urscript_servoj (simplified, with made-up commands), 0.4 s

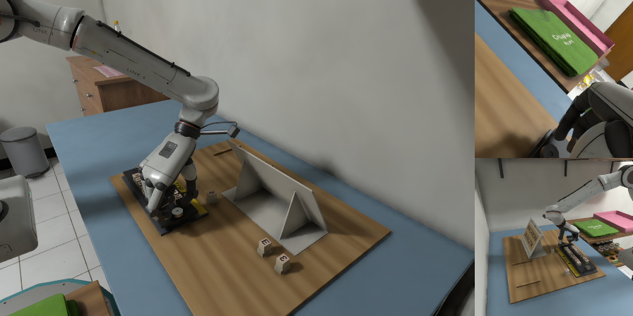R joints 21 32 90 -56 107 114, 489 -274 43, 0 0 -100, -95 -30 0, 21, tips 24 37 155, 24 96 156, 9 62 105, -14 58 94, -31 56 85. Torso joints 424. Base. Camera 295 -808 511, 51 71 -49, 82 -58 0
servoj([0.3682, 0.5646, 1.5754, -0.9835, 1.8635, 1.9950])
rq_move(216)
set_thumb([0.024, 0.037, 0.155])
set_index([0.024, 0.096, 0.156])
set_middle([0.009, 0.062, 0.105])
set_ring([-0.014, 0.058, 0.094])
set_little([-0.031, 0.056, 0.085])
set_torso([0.424])
set_base([0.000, 0.000, 0.0000])

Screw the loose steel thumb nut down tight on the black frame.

servoj([0.3702, 0.5651, 1.5787, -0.9772, 1.8521, 1.9917])
rq_move(218)
set_thumb([0.024, 0.038, 0.155])
set_index([0.024, 0.095, 0.156])
set_middle([0.009, 0.062, 0.106])
set_little([-0.030, 0.056, 0.084])
